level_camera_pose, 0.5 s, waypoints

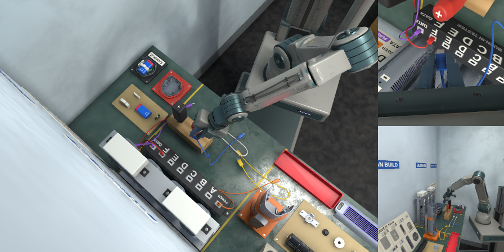R -34 1113 372, -55 83 -10, 81 51 -29, 15. Camera 1351, -5 94 34, 100 5 0
R491778343445583490581551471015

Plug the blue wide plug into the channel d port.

R482794328457580459577508436000
